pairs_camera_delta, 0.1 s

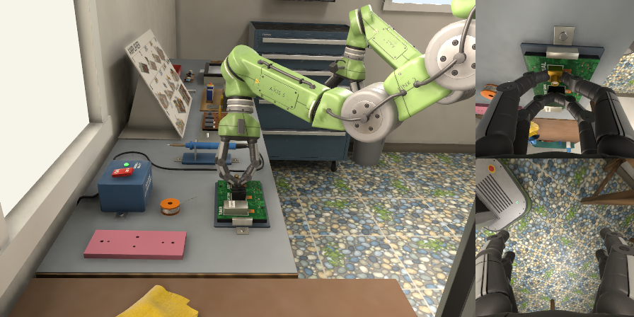R 320 -163 1219, -14 89 43, -60 -42 68, 126, tips 18 -74 147, 18 74 147, -18 74 147, -18 -74 147. L -2 48 878, -5 100 4, 100 4 7, 12, tips 17 14 144, 18 -14 145, -18 -4 144, -18 4 144. Base. Camera 453, 4 -91 -42

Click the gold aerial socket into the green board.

R: position x=-1 y=+0 z=+0 rotation rx=+0.0 ry=+0.0 rz=-0.1 | L: position x=+1 y=+13 z=+4 rotation rx=-0.2 ry=+0.3 rz=-0.5 grip=-12 thumb thumb_x=+1 thumb_y=-38 thumb_z=-27 index index_x=+0 index_y=+51 index_z=-44 middle middle_x=+0 middle_y=+48 middle_z=-48 ring ring_x=+0 ring_y=-48 ring_z=-48 | base forward=+0 left=+0 turn_left=+0.0
